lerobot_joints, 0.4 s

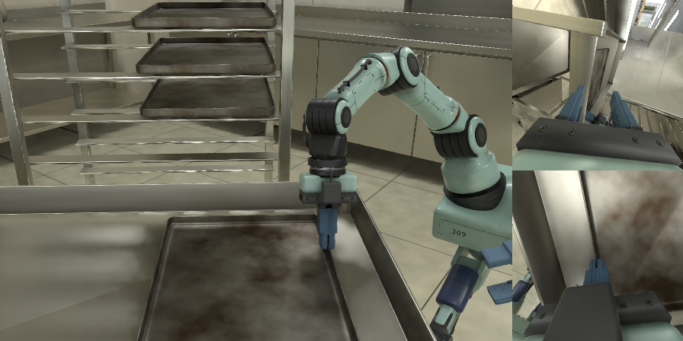R joints 5 31 10 61 -17 66 -38, 503 -226 827, 20 17 -97, 64 -77 0, 3. L joints 25 44 53 64 10 37 -163, 587 66 921, 53 -78 -33, 21 -25 94, 49. Torso joints 156. Camera 1202 145 1297, -73 -56 -39, -61 80 0
{"right_j1.pos": 4.6, "right_j2.pos": 31.1, "right_j3.pos": 10.0, "right_j4.pos": 61.1, "right_j5.pos": -16.6, "right_j6.pos": 66.2, "right_j7.pos": -37.9, "right_grip.pos": 3, "left_j1.pos": 25.0, "left_j2.pos": 43.6, "left_j3.pos": 53.2, "left_j4.pos": 63.7, "left_j5.pos": 10.1, "left_j6.pos": 36.6, "left_j7.pos": -162.6, "left_grip.pos": 52, "t1.pos": 156.4}

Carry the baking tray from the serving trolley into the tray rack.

{"right_j1.pos": 4.9, "right_j2.pos": 33.7, "right_j3.pos": 11.7, "right_j4.pos": 49.7, "right_j5.pos": -12.5, "right_j6.pos": 78.9, "right_j7.pos": -39.2, "right_grip.pos": 0, "left_j1.pos": 25.1, "left_j2.pos": 43.4, "left_j3.pos": 53.3, "left_j4.pos": 63.9, "left_j5.pos": 10.1, "left_j6.pos": 36.5, "left_j7.pos": -162.6, "left_grip.pos": 52, "t1.pos": 156.4}
